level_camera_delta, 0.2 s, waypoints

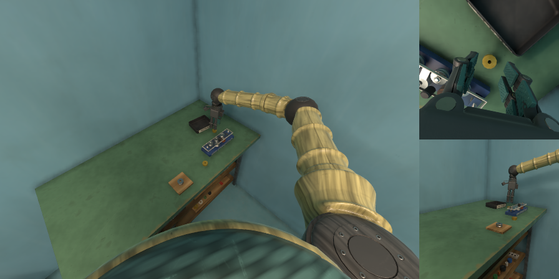R 38 767 864, -5 100 3, 43 -1 90, 50. Base. Camera 843, 0 73 68, 100 0 0

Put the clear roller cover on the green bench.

R510440450512520519486 B500500500
